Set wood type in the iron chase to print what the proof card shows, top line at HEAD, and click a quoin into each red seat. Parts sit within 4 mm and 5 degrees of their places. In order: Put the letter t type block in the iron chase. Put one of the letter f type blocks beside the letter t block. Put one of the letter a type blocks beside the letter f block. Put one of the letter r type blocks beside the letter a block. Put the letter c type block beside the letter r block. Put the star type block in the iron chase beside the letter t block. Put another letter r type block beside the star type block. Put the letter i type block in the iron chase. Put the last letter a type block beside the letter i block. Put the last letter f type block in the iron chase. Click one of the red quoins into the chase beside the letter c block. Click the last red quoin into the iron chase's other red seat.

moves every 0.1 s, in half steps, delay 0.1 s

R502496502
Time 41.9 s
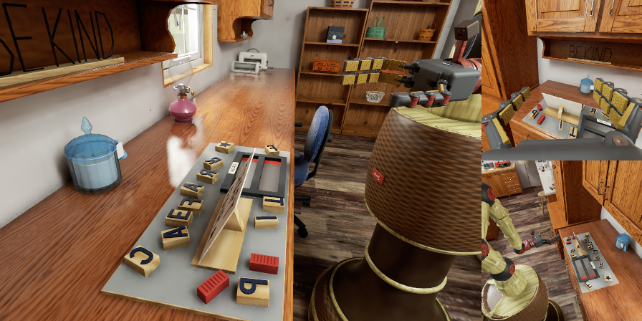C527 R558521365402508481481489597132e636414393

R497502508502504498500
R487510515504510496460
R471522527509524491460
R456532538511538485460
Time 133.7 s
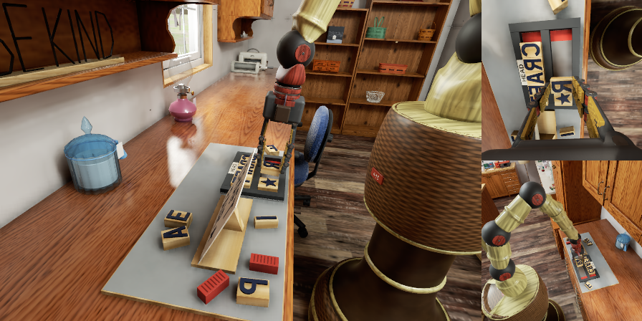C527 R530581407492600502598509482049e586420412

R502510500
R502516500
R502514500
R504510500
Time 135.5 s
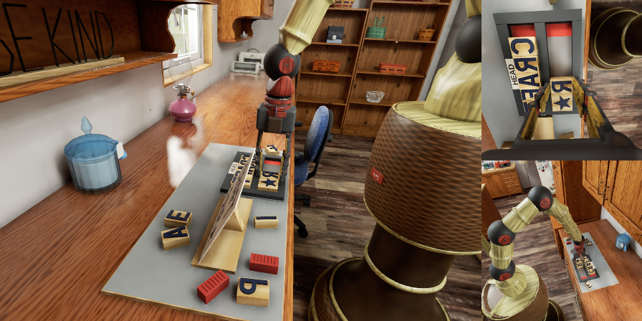C527 R529588406500600501598500482049e579426412

hold
R502496502
hold
hold
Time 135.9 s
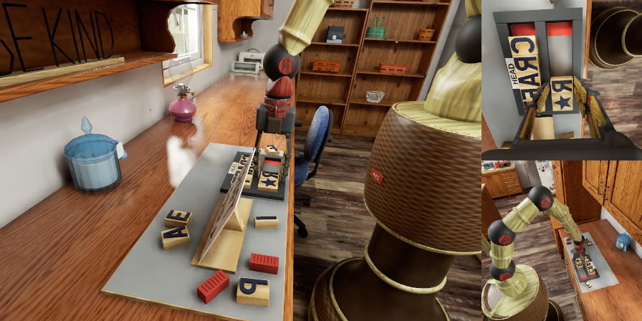C527 R529588406500600501598500482056e579426412

hold
R502482500500502500500
R502466496500506500476
R510452481500518500500
R518454460500534500500
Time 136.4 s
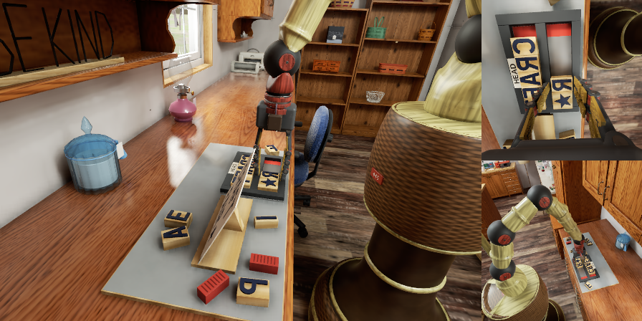C527 R529584405500600501598500479056e582423411

R521464430500556500500
R517476409498574500500
R508486396498586500500
R496490395498592500500
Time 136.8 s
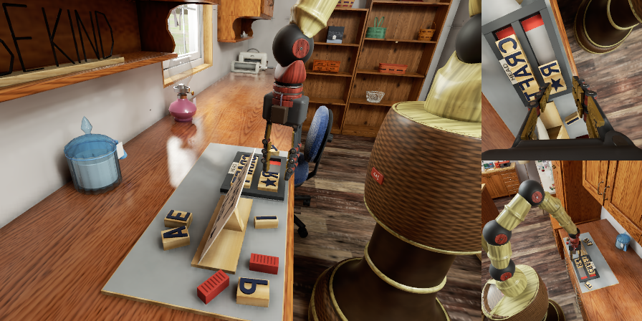C527 R532578391500600501581500442040e587420403

R484494398498594500500
R473498401498590500500
R466504412498574500500
R465508428498556500500
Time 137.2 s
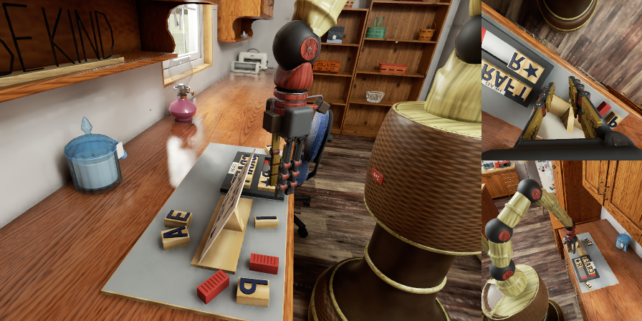C527 R529577372500600501539501408032e586423394

R472512455498536500500
R484514476498520502500
R495508493
hold
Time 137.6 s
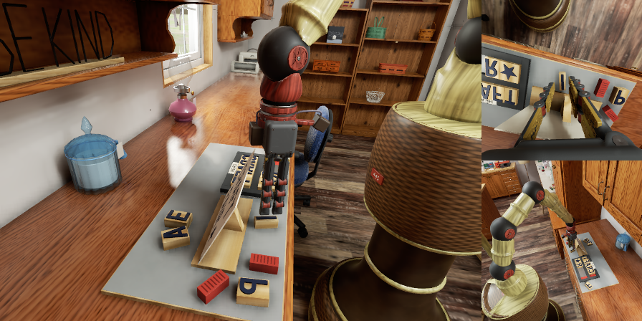C527 R523581361500600501510501401032e582428388

R502496502
hold
hold
hold
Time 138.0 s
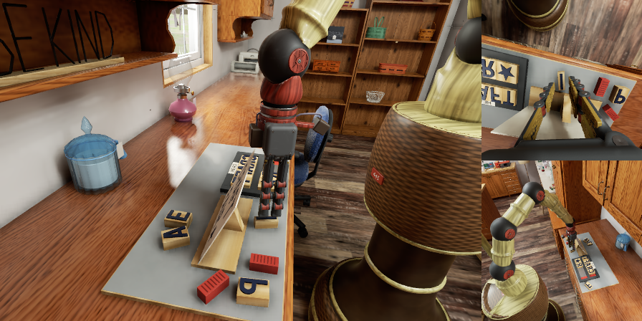C527 R523581361500600500510500401032e582428388

hold
R502512502
R504528504
R504540504
R502534502
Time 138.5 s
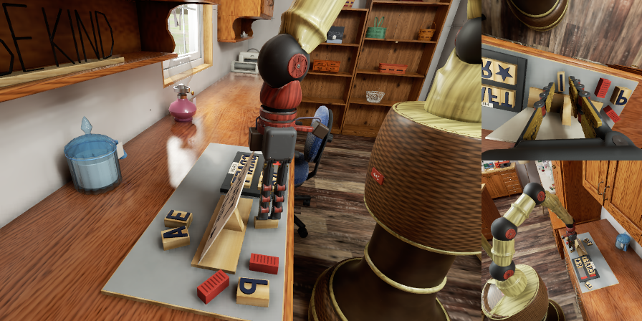C527 R523585362500600500510500401032e579432387

R502520500
hold
R502496502
R502496502500500500476
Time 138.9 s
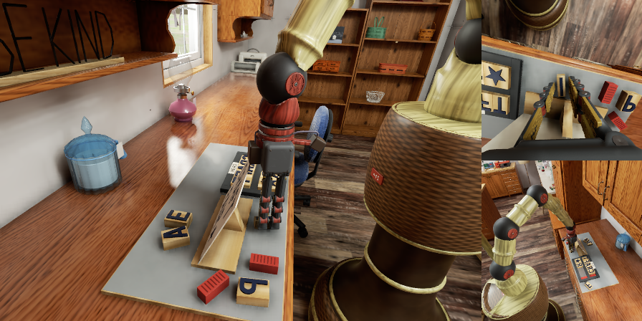C527 R523589361500600500510500401032e578433386

hold
hold
Re486498497
hold
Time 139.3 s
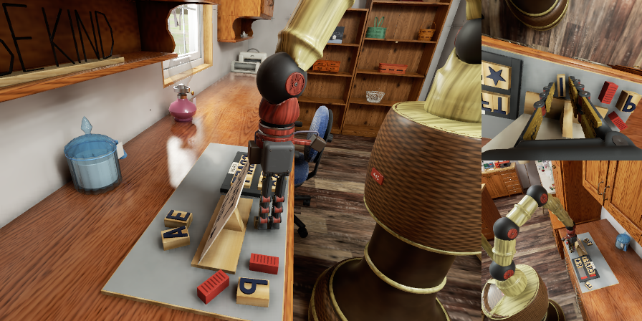C527 R523589361500600500510500401029e578433386

hold
hold
hold
hold
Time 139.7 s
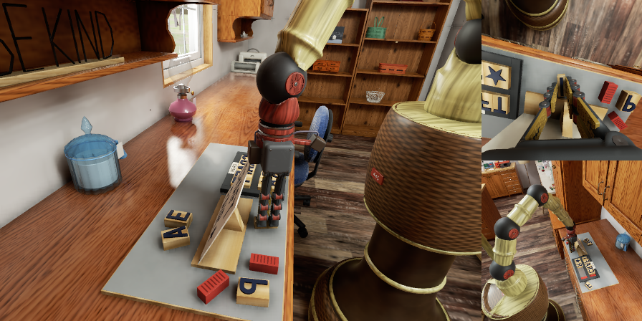C527 R523589361500600500510500401017e577433386

R502496502
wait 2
R502478502
R503458508
R505446531498504500500
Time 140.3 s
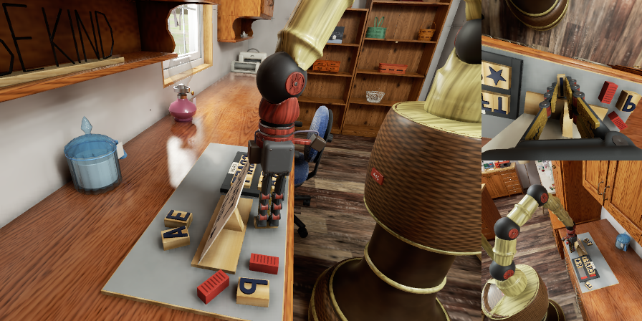C527 R523588361500600500510500401017e578433386

R508450559500508496500
R511462591501512494500
R512474610501516494500
R517488620501518494500
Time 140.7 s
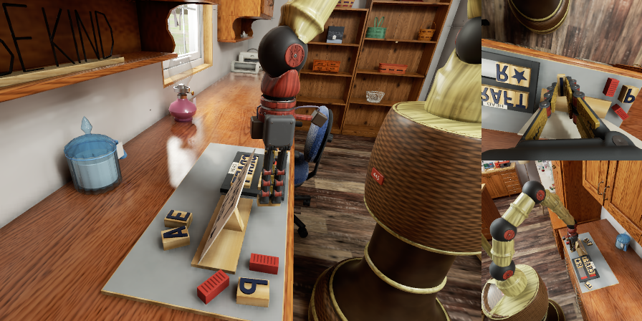C527 R525578374502600500504500400017e582424397

R517490620503520494500
R517496620503520494500
R515498618503520494500
R515504616501516494500
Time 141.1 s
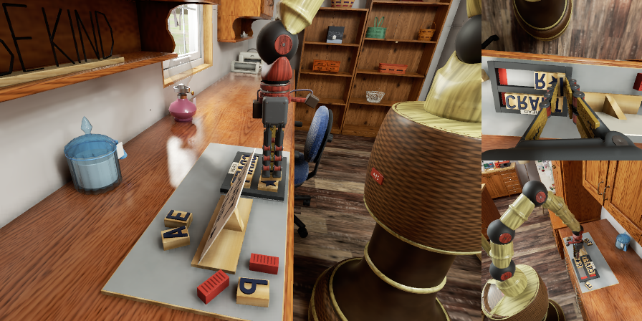C527 R528577398506600499491499400017e582422410

R514506606500512496500
R511512577500508498500
R508514545
R502510516502502500500
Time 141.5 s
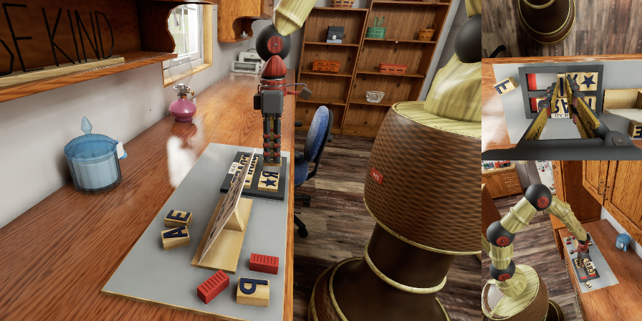C527 R531580416509600497483499402017e581422419

hold
R500498500
hold
hold
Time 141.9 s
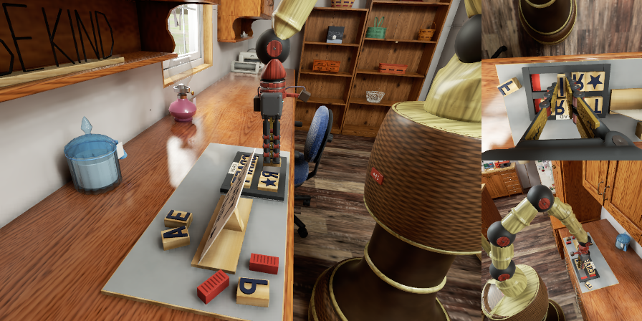C527 R531581417509600498482500402017e580423419

hold
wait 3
R502504502
R502512502
R502518502
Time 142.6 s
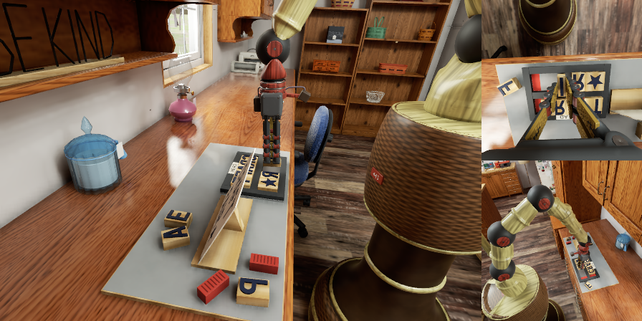C527 R531582417509600498482500402017e580424419

R502516500
R500510502
R498504502
R498504502502500504500
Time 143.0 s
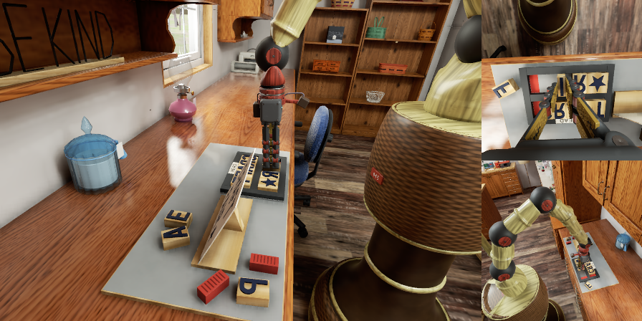C527 R530585417509600498482500402017e578426419

R502508500501500508500
R504508500501500510500
R504506500501500510500
R504504500501500508500
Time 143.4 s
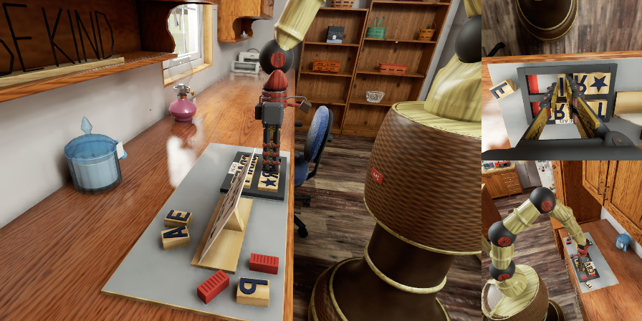C527 R531587417504600499482500402017e579426419

R506502501
hold
R504500502500500500500
hold
